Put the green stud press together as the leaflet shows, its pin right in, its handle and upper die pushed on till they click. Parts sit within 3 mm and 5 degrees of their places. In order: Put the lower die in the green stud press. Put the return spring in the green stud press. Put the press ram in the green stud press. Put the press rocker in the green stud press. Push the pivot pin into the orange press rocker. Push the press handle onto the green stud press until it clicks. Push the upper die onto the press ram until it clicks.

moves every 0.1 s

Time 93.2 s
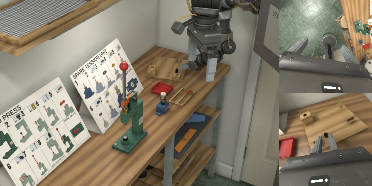C534 R557791752430557543553500585022e604694749 L541651501500600500472500596110e604591511

R490513507
R490513506500500499500
R491512505
R492509504
R496505502
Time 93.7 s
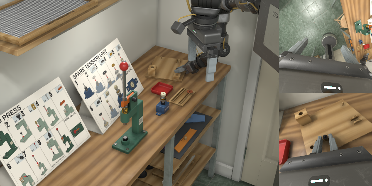C534 R552797755430557543553500585022e603697747 L541651501500600500472500596110e604591511

hold
R500500500
R500500500500500500497
hold
hold
R500500500500500500497
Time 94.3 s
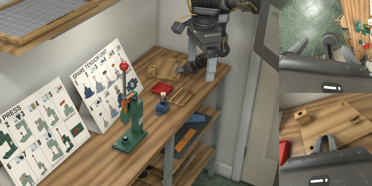C534 R552797755431557543553500585016e603697747 L541651501500600500472500596110e604591511

hold
R500500500500500500497
hold
hold
hold
R501500500500500500497
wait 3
R499493501
R497486505
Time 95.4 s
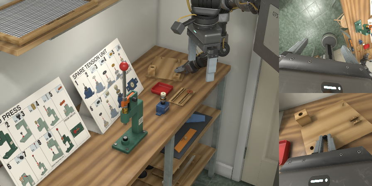C534 R552796756431557543553500585015e603697747 L541651501500600500472500596110e604591511

R491485516
R487489526
R483492532
R483494534
R484495532
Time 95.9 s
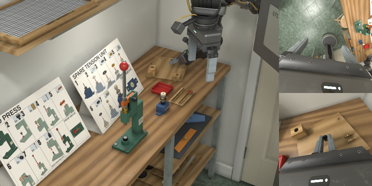C534 R544791770430557543553500585015e601688750 L541651501500600500472500596110e604591511

R487497528500500500500
R485497533
R483497539
R482497541
R484499537
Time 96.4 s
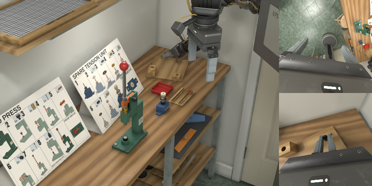C534 R536790789430557543553500585015e600689749 L541651501500600500472500596110e604591511

R488503527
R493507517
R497509508
R500509502
R501508499
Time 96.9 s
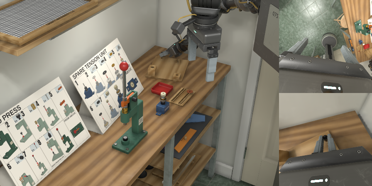C534 R533794796430557543553500585015e600696747 L541651501500600500472500596110e604591511

R500506499
R500507499
R500509499
R500511499
R500511500
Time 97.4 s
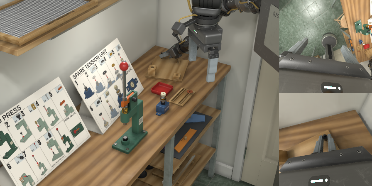C534 R533795796430556544553500585015e600699745 L541651501500600500472500596110e604591511

R500509500499500499507
hold
R501505499
R501505499
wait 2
R501502499499500498490
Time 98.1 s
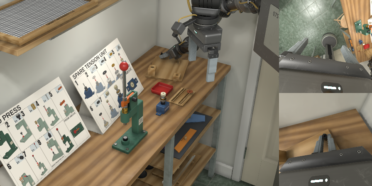C534 R533796796430556544553500585015e600701745 L541651501500600500472500596110e604591511

R501500499
hold
R500498499
R500491498
R499484495
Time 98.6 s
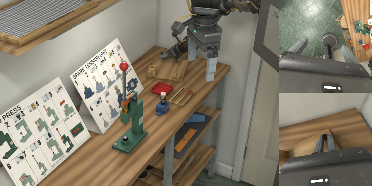C534 R533795795431558543553500585014e600697746 L541651501500600500472500596110e604591511

R495483485499499500500
R492485472498498499500
R489486460497498498500
R488486451496497497500
R489486446495497496500
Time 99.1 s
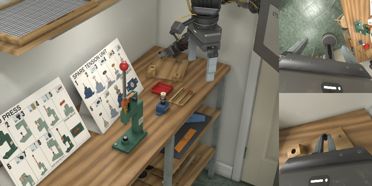C534 R529787779431561539551502586014e597684750 L541651501500600500472500596110e604591511

R491486445495497496500
R492486443494497496500
R493487444494497496500
R493486443494497496500
R495486443494497496500
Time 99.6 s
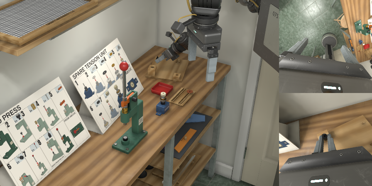C534 R525780751434569530547506588014e595675751 L541651501500600500472500596110e604591511

R495486443493497496500
R496486443493497496500
R497487443493497495500
R498488443493497495500
R498489443493498495500
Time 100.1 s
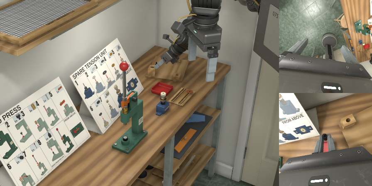C534 R523773721439577518543514589014e592674750 L541651501500600500472500596110e604591511

R498489442493498496500
R499489442493498496500e483518489
R499490442493498495500
R499490442493498495500
R500492442492498495500
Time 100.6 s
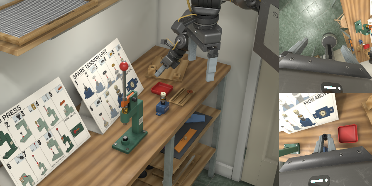C534 R522767690444583505541522589014e583684744 L541651501500600500472500596110e604591511

R500493442492499496500
R500494441492499496500
R499496441492499496500
R499499441492500496500
R498503441493501496500e464517456
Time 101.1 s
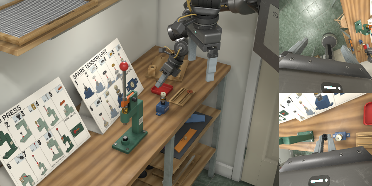C534 R522765660450586491541532585014e567698727 L541651501500600500472500596110e604591511

R496507442495501497500e461507454
R493510444497501499500e464506451
R490514446498502500500e470508448
R488516448501504502500e471509441
R485518451504504504500e474507436
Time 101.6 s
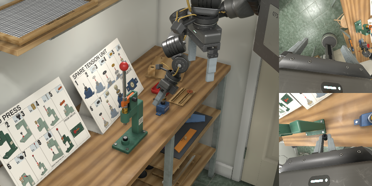C534 R517771631451587489545536582014e549703700 L541651501500600500472500596110e604591511

R481520453507504505500e478506429
R477521457510505507500e485508425
R475519463514506508500
R474516469516505509500
R474511476517505509500
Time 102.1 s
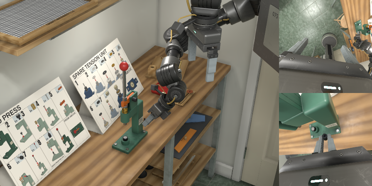C534 R505781610441580510548525584014e542707662 L541651501500600500472500596110e604591511

R474509481517504509500e510505437
R476505486517504508500
R477503490517503508500
R477499493515502507500
R478497496513502506500
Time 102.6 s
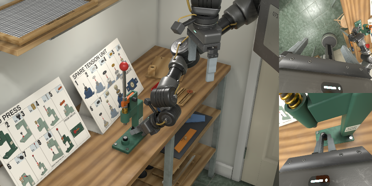C534 R492783602432564536552506585014e548706632 L541651501500600500472500596110e604591511

R480497501509501504500
R483498504506500502500
R489499505
hold
hold
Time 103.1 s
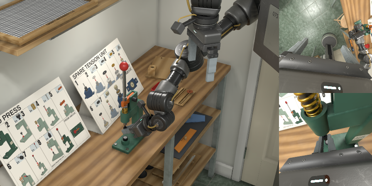C534 R484782603430557543552500585014e550705625 L541651501500600500472500596110e604591511

hold
hold
hold
R501501501
hold
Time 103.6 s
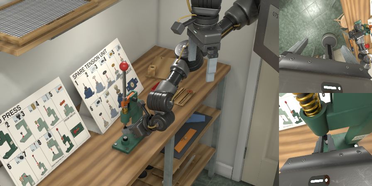C534 R485782603430558543552500585014e550705625 L541651501500600500472500596110e604591511

R501501500
hold
hold
hold
R500496500
R500493501
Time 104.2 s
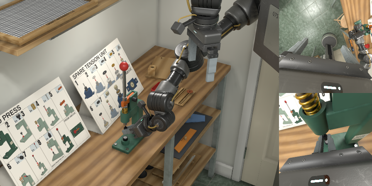C534 R485782603430558543552500585014e550705625 L541651501500600500472500596110e604591511

R499492501
R500493500
R500494500
R500493500
R500493500
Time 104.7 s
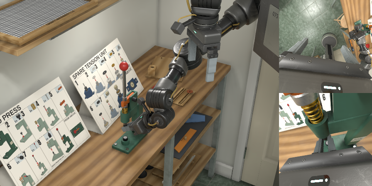C534 R484778603430558543552500585014e548704626 L541651501500600500472500596110e604591511

R501493500
R500492501501501501500
R500491500
R500489500
R501489500
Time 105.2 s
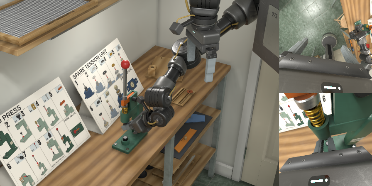C534 R484777603431558543553499585014e548703627 L540651501500600500472500596110e604591511

R501493500
R501498500
R501502500
R501505500
R502506500500500501500
